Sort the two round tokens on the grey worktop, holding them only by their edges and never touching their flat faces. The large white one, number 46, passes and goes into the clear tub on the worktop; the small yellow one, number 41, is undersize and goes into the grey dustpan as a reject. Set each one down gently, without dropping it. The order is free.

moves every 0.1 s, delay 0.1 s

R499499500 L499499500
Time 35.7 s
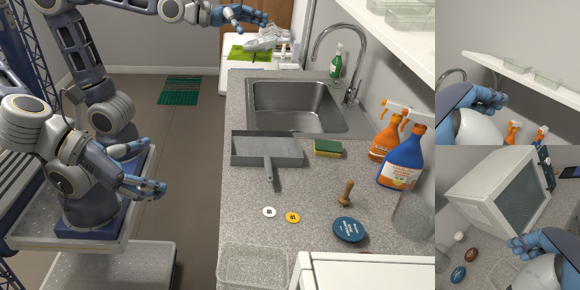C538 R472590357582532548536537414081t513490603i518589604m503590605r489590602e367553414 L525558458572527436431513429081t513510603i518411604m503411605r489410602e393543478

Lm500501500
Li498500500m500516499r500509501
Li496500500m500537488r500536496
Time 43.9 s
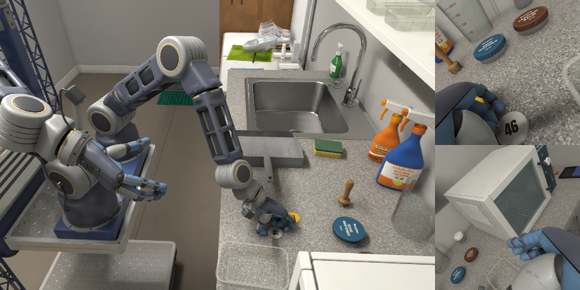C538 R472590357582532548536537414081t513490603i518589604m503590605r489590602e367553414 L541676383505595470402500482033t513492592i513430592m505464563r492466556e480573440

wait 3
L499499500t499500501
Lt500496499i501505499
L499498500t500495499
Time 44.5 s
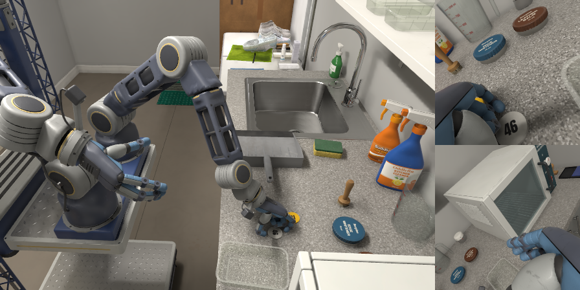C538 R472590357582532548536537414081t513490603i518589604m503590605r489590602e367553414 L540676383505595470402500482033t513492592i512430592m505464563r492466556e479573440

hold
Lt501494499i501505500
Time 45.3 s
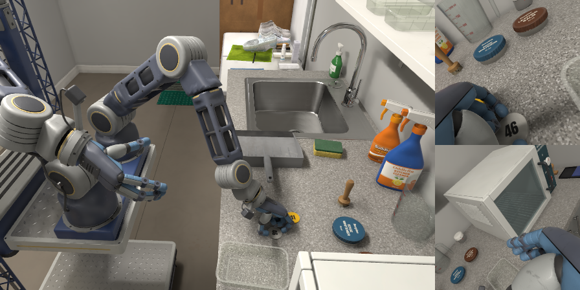C538 R472590357582532548536537414081t513490603i518589604m503590605r489590602e367553414 L540675383505595470402500482022t514485591i514439592m505464563r492466556e479572440

L499498501t500496499i501505499
L499492501t500496499m500500497r500500498
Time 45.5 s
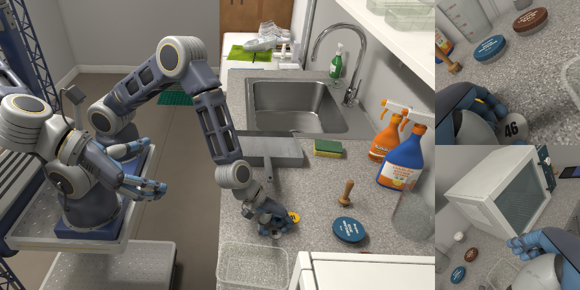C538 R472590357582532548536537414081t513490603i518589604m503590605r489590602e367553414 L540675383505595470402500482022t513485591i514439592m505464561r492466554e479572440

L499484500m500500497r500500498
L498474498r500500498
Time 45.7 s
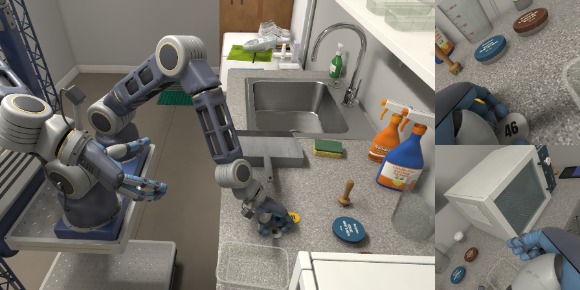C538 R472590357582532548536537414081t513490603i518589604m503590605r489590602e367553414 L540674383505595470402500482021t514485591i514439592m505464559r492466553e479572440

L496467494500501500500m500500497r500500498
L490471485500502500500
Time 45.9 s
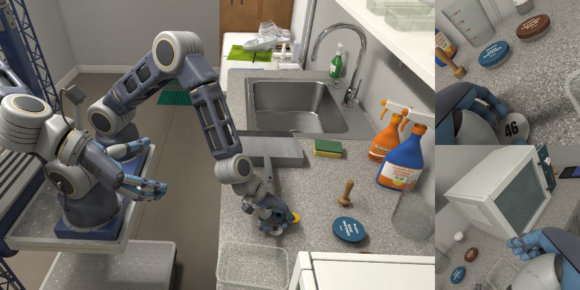C538 R472590357582532548536537414081t513490603i518589604m503590605r489590602e367553414 L540669383505595470402500482021t514485591i514439592m505464558r492466551e476569441

L484480475500503500500m500500498r500499498
L478490464500505500500
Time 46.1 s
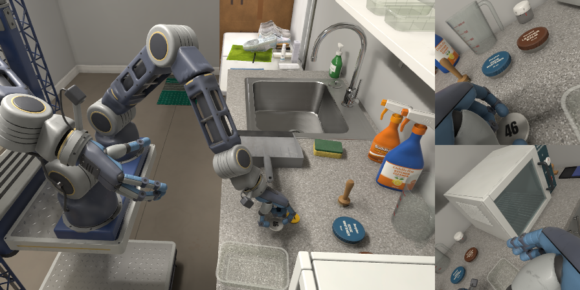C538 R472590357582532548536537414081t513490603i518589604m503590605r489590602e367553414 L539663379505595470401500483021t514485591i514439592m505464556r492466550e473566441

L475496456500505500500m500499499
L474499456500505500500
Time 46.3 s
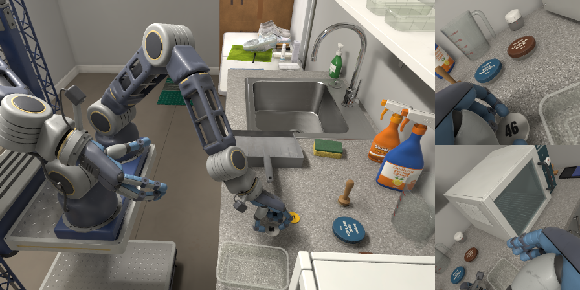C538 R472590357582532548536537414081t513490603i518589604m503590605r489590602e367553414 L534660372504595469401500487021t514485591i514439592m505464555r492465549e472566438

L476499459500504499500
L480501467500503499500
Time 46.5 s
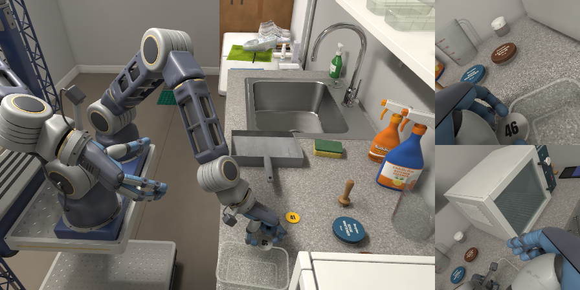C538 R472590357582532548536537414081t513490603i518589604m503590605r489590602e367553414 L528660362502595469400500491022t514485591i514439592m505463554r492465549e471567434

L484503474500502500500
L490505484
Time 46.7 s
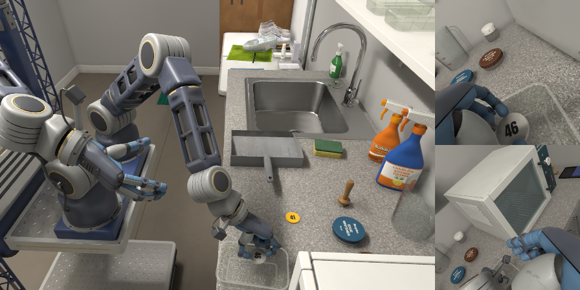C538 R472590357582532548536537414081t513490603i518589604m503590605r489590602e367553414 L523661353502595470400500493022t514485591i514439592m505463554r492465549e470570428

L495507493500501500500
L498504498
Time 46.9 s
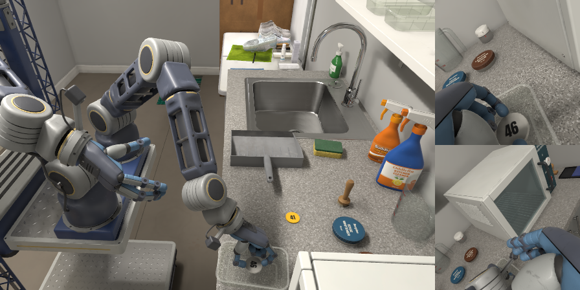C538 R472590357582532548536537414081t513490603i518589604m503590605r489590602e367553414 L521662350502595470400500494022t514485591i514439592m505463554r492465549e470571426

hold
hold
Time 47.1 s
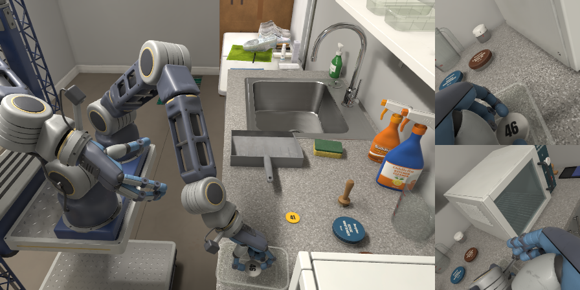C538 R472590357582532548536537414081t513490603i518589604m503590605r489590602e367553414 L521663350502595470400500495022t514485591i514439592m505463554r492465549e470572426

hold
L499499501
hold
L499499501
hold
L499499501
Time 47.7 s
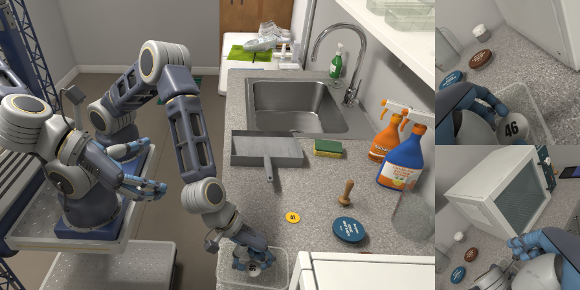C538 R472590357582532548536537414081t513490603i518589604m503590605r489590602e367553414 L521663350502595470400500494022t514485591i514439592m505463554r492465549e470572426

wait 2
L499504501
L499510501
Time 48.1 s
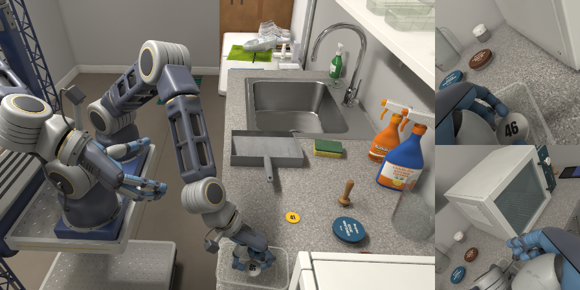C538 R472590357582532548536537414081t513490603i518589604m503590605r489590602e367553414 L521663350502595470400500494022t514485591i514439592m505463554r492465549e470571426

L499516501
L500519501
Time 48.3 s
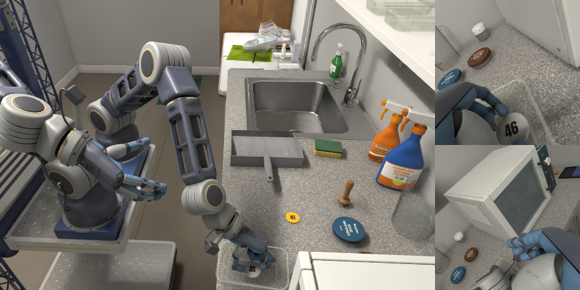C538 R472590357582532548536537414081t513490603i518589604m503590605r489590602e367553414 L521666350502595470400500495022t514485591i514439592m505463554r492465549e471572425

L500516500
L499512500
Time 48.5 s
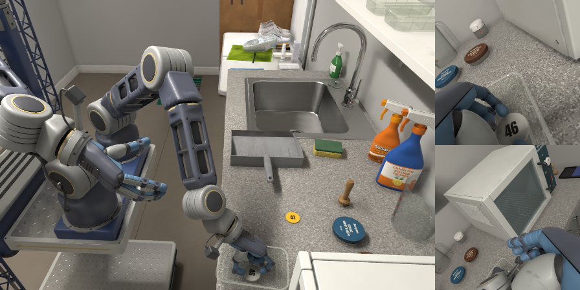C538 R472590357582532548536537414081t513490603i518589604m503590605r489590602e367553414 L521670350502595470400500494022t514485591i514439592m505463554r492465549e472575424

L499507500
L499505501
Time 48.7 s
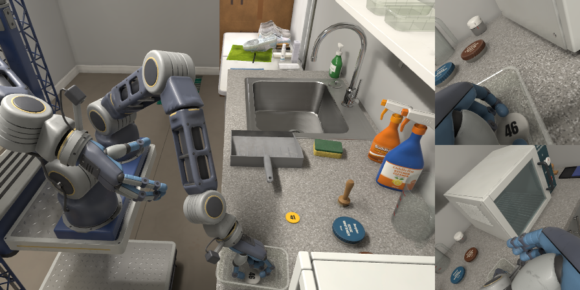C538 R472590357582532548536537414081t513490603i518589604m503590605r489590602e367553414 L521673350502595470400500494022t514485591i514439592m505463554r492465549e473576423

hold
Lt500497499i500504499r500499499
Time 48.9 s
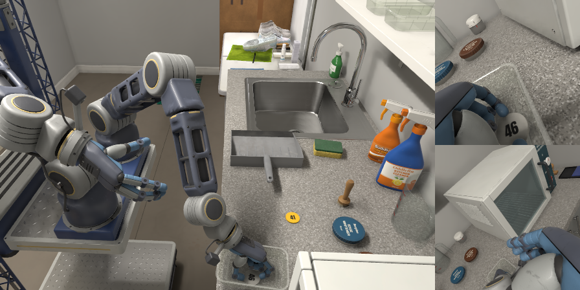C538 R472590357582532548536537414081t513490603i518589604m503590605r489590602e367553414 L521674350502595470400500495022t514485591i514439592m505463554r492465549e473577422

L499499500t500499500i500501500r500499500
Lt500501500i500499500r500501500
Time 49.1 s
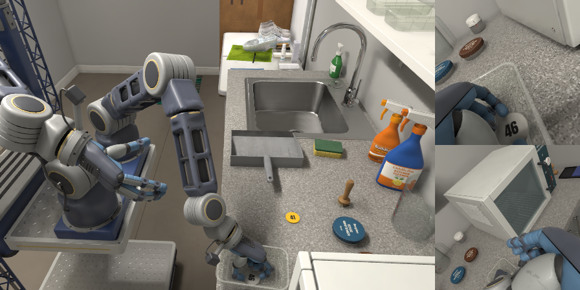C538 R472590357582532548536537414081t513490603i518589604m503590605r489590602e367553414 L521674350502595470400500495022t514485591i514438592m505463554r492465548e473577422

Lt499504500i500497500r500501501
Lt499506500i500494500
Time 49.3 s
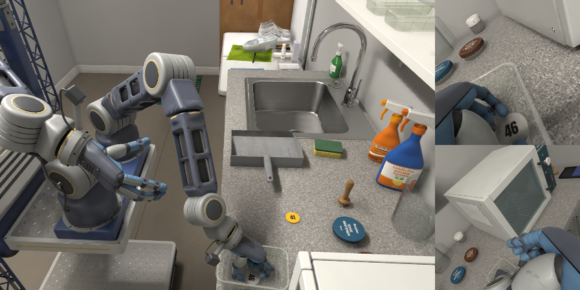C538 R472590357582532548536537414081t513490603i518589604m503590605r489590602e367553414 L521674350502595470400500495023t513486591i514437592m505463554r492465549e473577422

Lt499507501i499492501m500501504r500500503
Lt500504501m500500505r500501504
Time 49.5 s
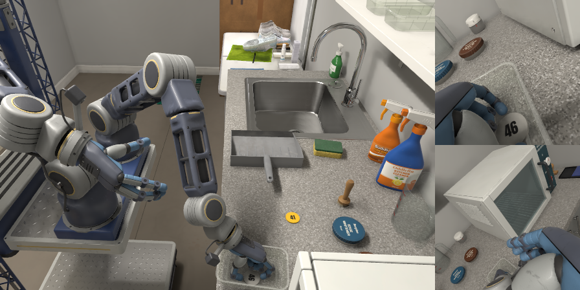C538 R472590357582532548536537414081t513490603i518589604m503590605r489590602e367553414 L521674350502595470400500495028t513489591i514434592m505463555r492465549e473577422

Lm500500506r500501505
Lm500500504
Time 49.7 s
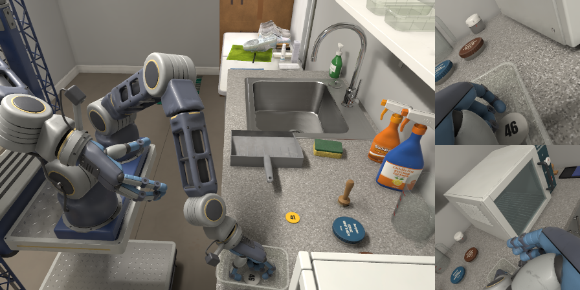C538 R472590357582532548536537414081t513490603i518589604m503590605r489590602e367553414 L521674350502595470400500495033t513492592i513430593m505463559r492466553e473577422

Lm500500503r500500502
hold
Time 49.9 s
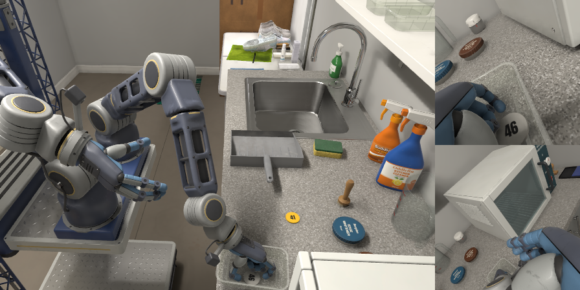C538 R472590357582532548536537414081t513490603i518589604m503590605r489590602e367553414 L521674350502595470400500495033t513492592i513430593m505463561r492467555e473577422

Lr500500501
hold
L499497501
L499492501
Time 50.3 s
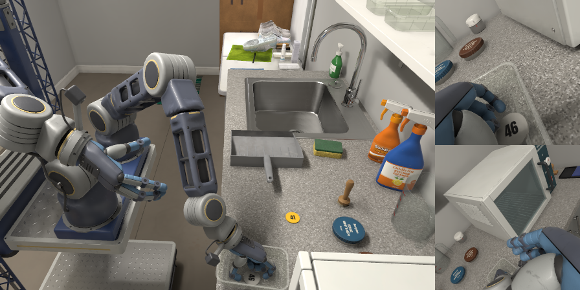C538 R472590357582532548536537414081t513490603i518589604m503590605r489590602e367553414 L521674350502595470400500495033t513492592i513430593m505463562r492467555e473577422

L499486500
L499478501
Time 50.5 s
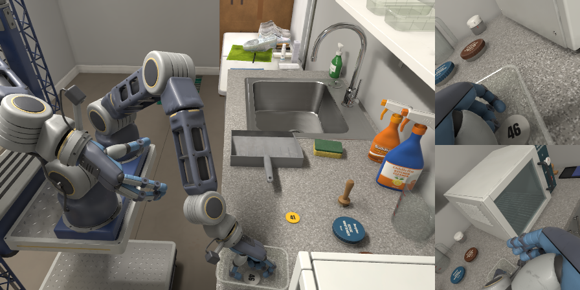C538 R472590357582532548536537414081t513490603i518589604m503590605r489590602e367553414 L521672350502595470400500494033t513492592i513430593m505463562r492467555e473576423

L501471504500499500500
L506472510500497500500
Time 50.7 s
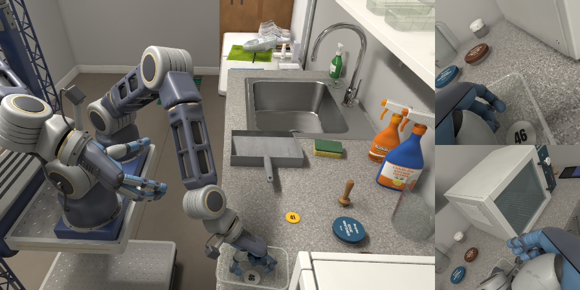C538 R472590357582532548536537414081t513490603i518589604m503590605r489590602e367553414 L522665351502595470400500494033t513492592i513430593m505463562r492467555e471572426

L513477518500494500500
L519487528499492500500
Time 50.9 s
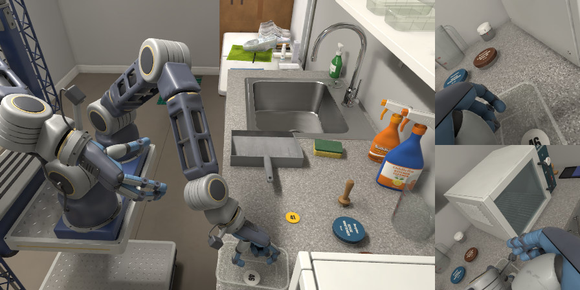C538 R472590357582532548536537414081t513490603i518589604m503590605r489590602e367553414 L524661353503595470400500491033t513492592i513430593m505463562r492467555e470571427

L524495535499490500500
L527498539500488500500
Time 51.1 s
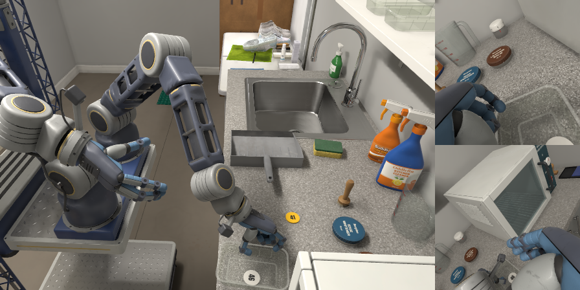C538 R472590357582532548536537414081t513490603i518589604m503590605r489590602e367553414 L530659362505595469402500482033t513492592i513430593m505463562r492467555e471568432

L528499540500487499500
L528499540499487499500
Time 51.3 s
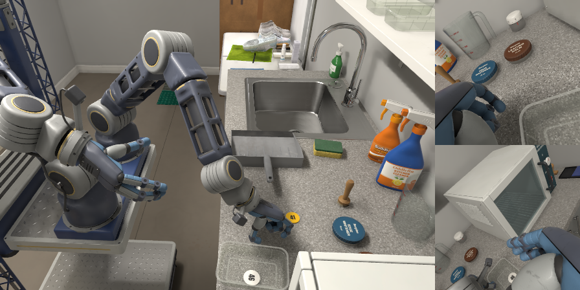C538 R472590357582532548536537414081t513490603i518589604m503590605r489590602e367553414 L535659369508595470403500475033t513492592i513430593m505463562r492467555e472568434

L529500540499487500500
L528501539499487500500
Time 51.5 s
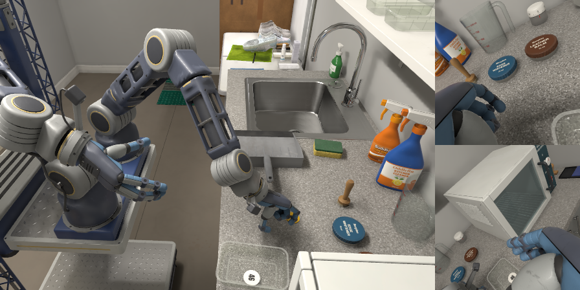C538 R472590357582532548536537414081t513490603i518589604m503590605r489590602e367553414 L542659377511595470406500466033t513492592i513430593m505463562r492467555e473567437

L526504538500488500500
L522512532500490500500
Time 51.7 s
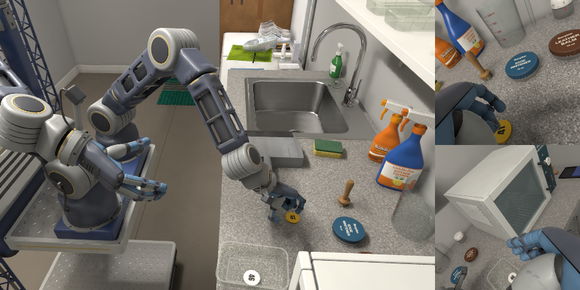C538 R472590357582532548536537414081t513490603i518589604m503590605r489590602e367553414 L550660388514595471411500455033t513492592i513430593m505463562r492467555e476568441

L516520524500493499500
L509522514500495499500
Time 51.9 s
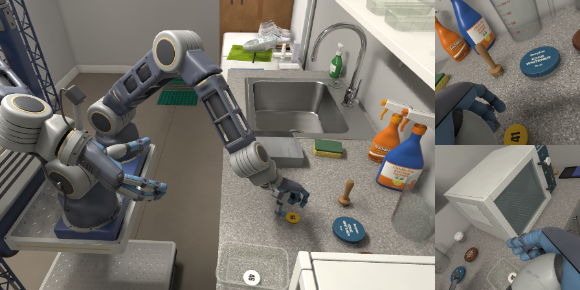C538 R472590357582532548536537414081t513490603i518589604m503590605r489590602e367553414 L554665393516595472414500449033t513492592i513430593m505463562r492467555e478571441

L503521506500496500500
L501516502
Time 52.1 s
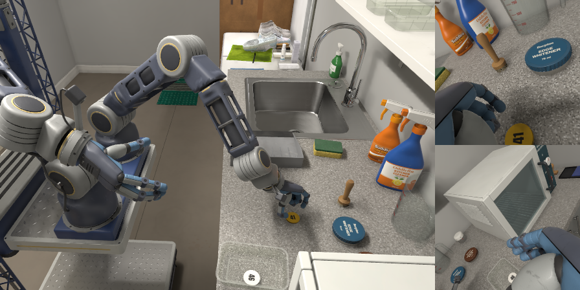C538 R472590357582532548536537414081t513490603i518589604m503590605r489590602e367553414 L555670395517595472415500447033t513492592i513430593m505463562r492467555e480574440

L500510501
L499505500
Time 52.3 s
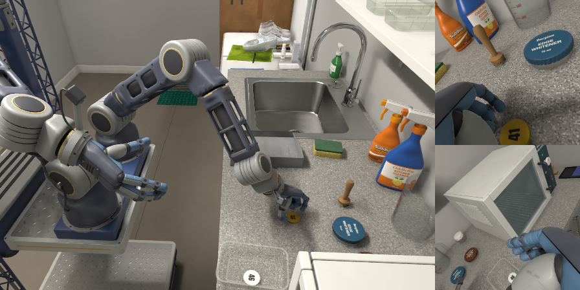C538 R472590357582532548536537414081t513490603i518589604m503590605r489590602e367553414 L556672395517595472416500446033t513492592i513430593m505463562r492467555e481574439

hold
hold
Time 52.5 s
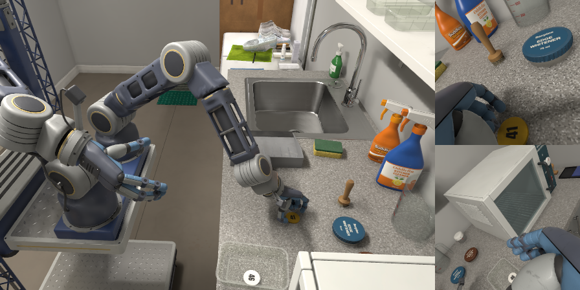C538 R472590357582532548536537414081t513490603i518589604m503590605r489590602e367553414 L555673395517595472416500446033t513492592i513430593m505463562r492467555e482575439

L499498501
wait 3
L498500501
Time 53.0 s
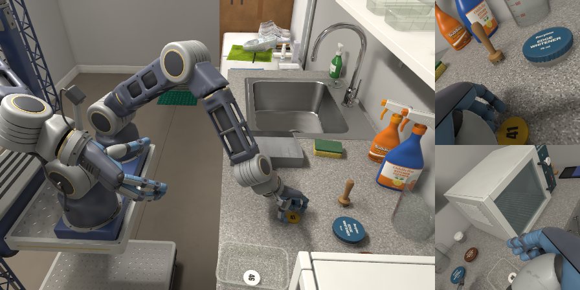C538 R472590357582532548536537414081t513490603i518589604m503590605r489590602e367553414 L555673395517595472416500446033t513492592i513430593m505463562r492467555e482575439

L498501502
L498501503
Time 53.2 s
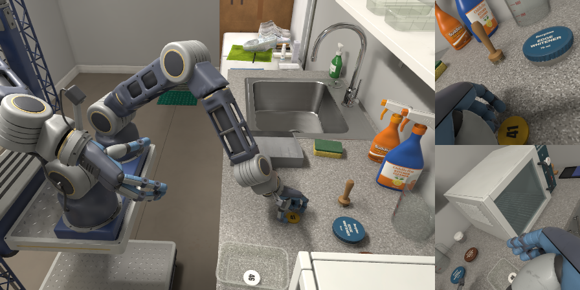C538 R472590357582532548536537414081t513490603i518589604m503590605r489590602e367553414 L555673395517595472416500446033t513492592i513430593m505463562r492467555e481575439

L499501503
L499503501
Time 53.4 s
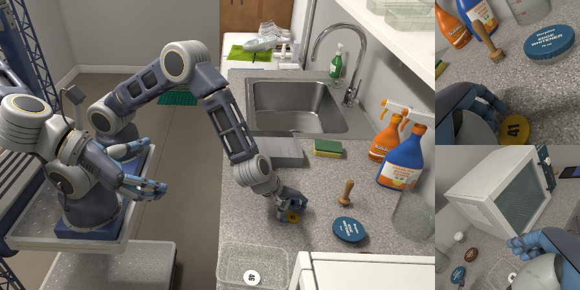C538 R472590357582532548536537414081t513490603i518589604m503590605r489590602e367553414 L555674396517595472416500446033t513492592i513430593m505463562r492467555e482575439

L499504500
L499503500
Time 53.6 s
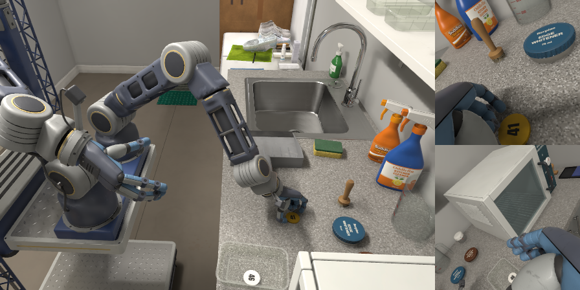C538 R472590357582532548536537414081t513490603i518589604m503590605r489590602e367553414 L555675396517595472416500446033t513492592i513430593m505463562r492467555e482576439

L499503500
L498503500
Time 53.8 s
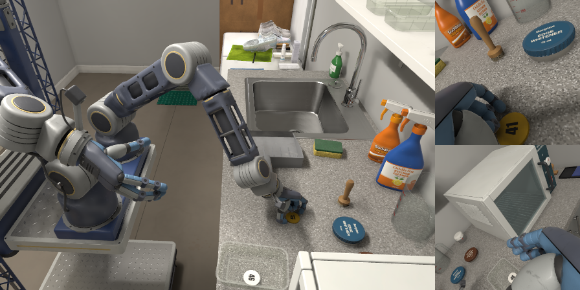C538 R472590357582532548536537414081t513490603i518589604m503590605r489590602e367553414 L555676396518594472416500446033t513492592i513430593m505463562r492467555e482576439

L498504500
L499505500500500500500
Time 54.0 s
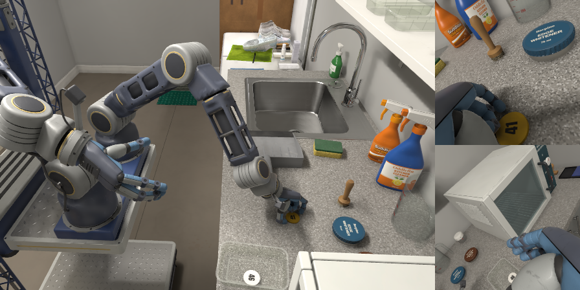C538 R472590357582532548536537414081t513490603i518589604m503590605r489590602e367553414 L555676396518594472416500446033t513492592i513429593m505463562r492467555e482576438

L499499500i499500500
Lt499500501
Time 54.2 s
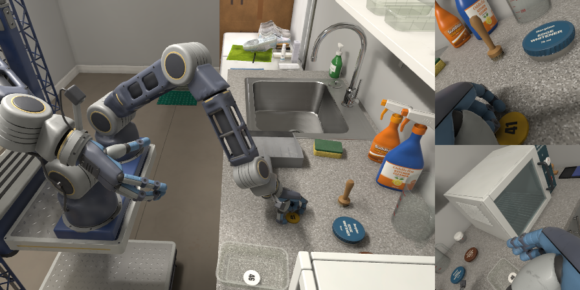C538 R472590357582532548536537414081t513490603i518589604m503590605r489590602e367553414 L555676396518594472416500446033t513492592i513429593m505463562r492467555e482576438

Lt499500500
hold
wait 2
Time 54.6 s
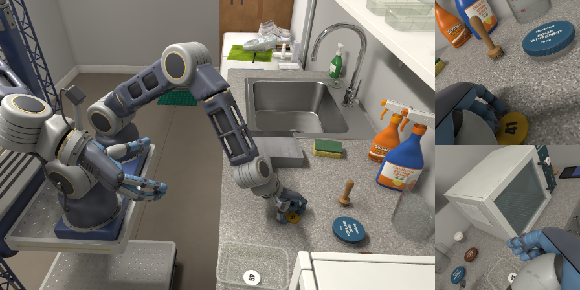C538 R472590357582532548536537414081t513490603i518589604m503590605r489590602e367553414 L555676396518594472416500446033t513492592i512429593m505463562r492467555e482576438

hold
L499498500t500496499i501505499
Lt500495499
hold
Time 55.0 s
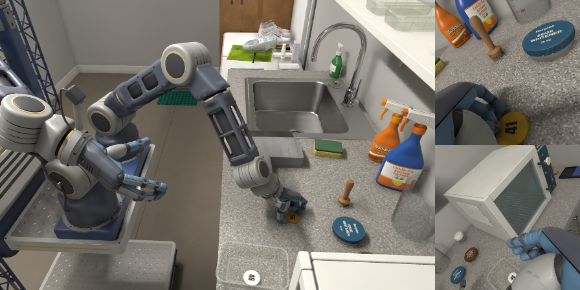C538 R472590357582532548536537414081t513490603i518589604m503590605r489590602e367553414 L555676396517595472416500446030t513490591i513432592m505463562r492467555e482576438

Lt501494499i501505499
Li501505500
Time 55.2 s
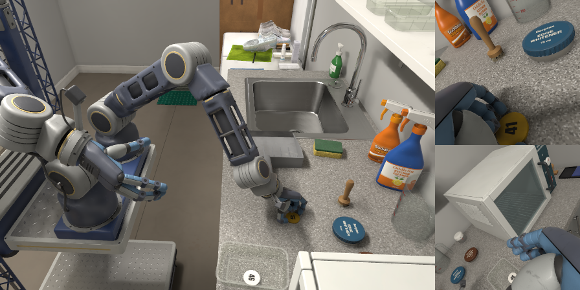C538 R472590357582532548536537414081t513490603i518589604m503590605r489590602e367553414 L555676396518594472416500446026t513487591i513434592m505463562r492467555e482576438

Li501505500
Li500505500
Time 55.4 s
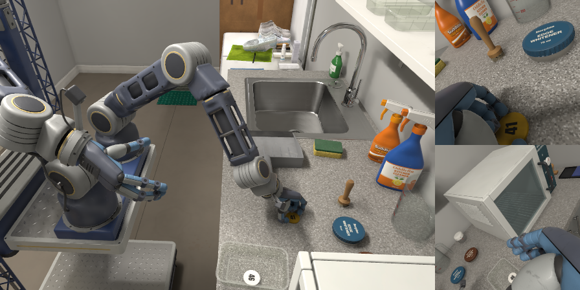C538 R472590357582532548536537414081t513490603i518589604m503590605r489590602e367553414 L555675396518594472416500446021t514484590i514438591m505463562r492467555e482576438

Lt500502500i500502499
Lt499498500i500503499m500500498r500500498
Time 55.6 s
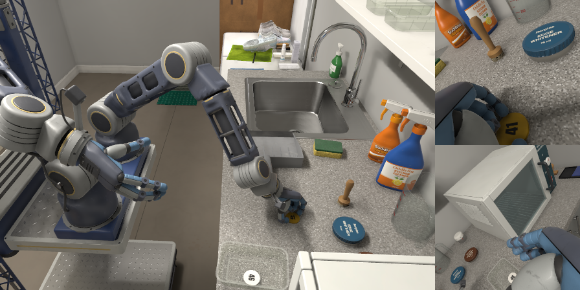C538 R472590357582532548536537414081t513490603i518589604m503590605r489590602e367553414 L555675396518594472416500446022t514485591i514439592m505463562r492467555e482576439

Lm500500497
L498498501t500495499i501504499r500500497
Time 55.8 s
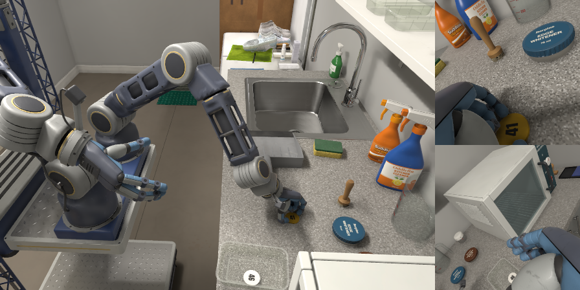C538 R472590357582532548536537414081t513490603i518589604m503590605r489590602e367553414 L555675396518594472416500446022t513485591i514439591m505463560r492466554e482576439

L498493501m500500497
L499485501i500505499r500500498
